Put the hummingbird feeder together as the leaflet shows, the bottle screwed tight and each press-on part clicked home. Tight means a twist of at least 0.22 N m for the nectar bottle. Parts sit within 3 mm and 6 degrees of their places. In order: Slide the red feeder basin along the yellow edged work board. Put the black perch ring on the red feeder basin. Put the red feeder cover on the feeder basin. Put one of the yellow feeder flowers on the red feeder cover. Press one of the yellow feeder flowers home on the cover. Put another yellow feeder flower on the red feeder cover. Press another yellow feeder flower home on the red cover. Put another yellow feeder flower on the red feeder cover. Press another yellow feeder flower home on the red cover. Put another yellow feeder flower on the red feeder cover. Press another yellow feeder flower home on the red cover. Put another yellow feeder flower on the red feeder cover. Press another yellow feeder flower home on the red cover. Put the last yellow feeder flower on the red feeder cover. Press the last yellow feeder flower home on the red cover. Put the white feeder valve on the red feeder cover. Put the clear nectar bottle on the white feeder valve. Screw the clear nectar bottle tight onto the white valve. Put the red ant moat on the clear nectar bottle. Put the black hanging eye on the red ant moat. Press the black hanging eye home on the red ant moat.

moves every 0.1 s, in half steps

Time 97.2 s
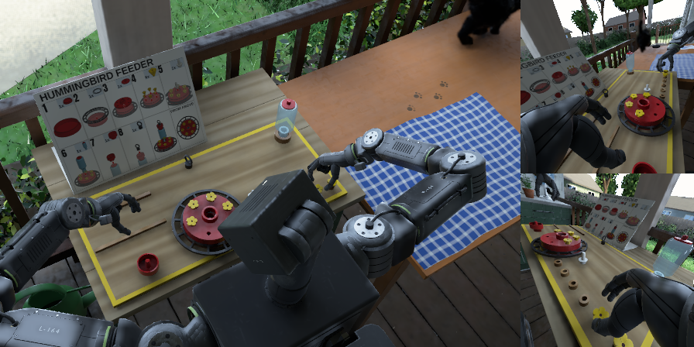C554 R563806466476589461415500553035t512515605i520563605m505563605r492534555l482533550e626727418 L442778412549587493485500401050t513492604i520429605m505430605r492466555l482467550e400719323

hold
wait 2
R500500497
hold
R500502497
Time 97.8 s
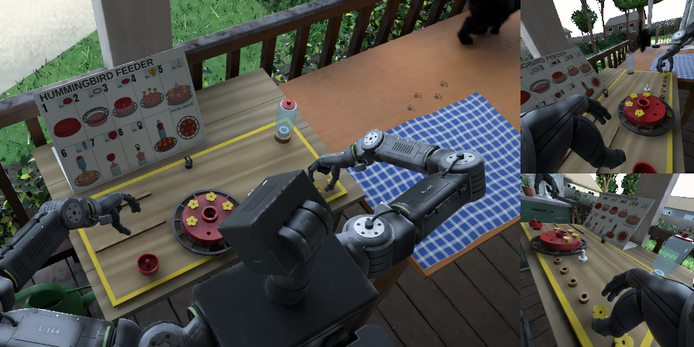C554 R564806466476589462415500553035t512515605i520563605m505563605r492534555l482533550e626727419 L442778412549587493485500401050t513492604i520429605m505430605r492466555l482467550e400719323

R500514497
R499526496t500503500i500498500m500497500
R499528496t500505500i500495500m500495500
R500520497t500505500m500495500
